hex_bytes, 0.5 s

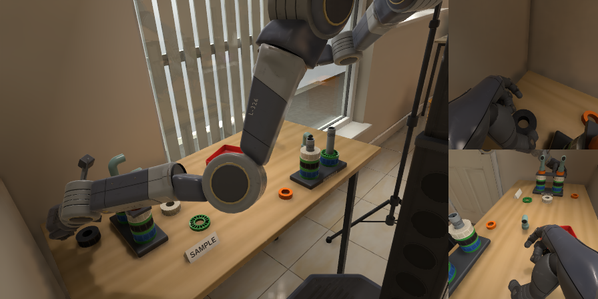R 130 421 945, 39 80 -46, -76 0 -65, 43, tips 15 7 119, 15 87 120, 6 43 74, -10 40 66, -22 39 59. L -413 470 569, -1 80 60, 100 0 1, 43, tips 16 -7 120, 15 -86 120, 6 -43 74, -10 -40 66, -22 -39 59. Base. Camera 534, -4 46 89, 100 9 0

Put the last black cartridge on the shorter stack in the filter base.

8008008008008008008C88008008008008008008008008008008008008008008006AE7F59C48008008008EA800800800800800800800800800800800800800800800800800800
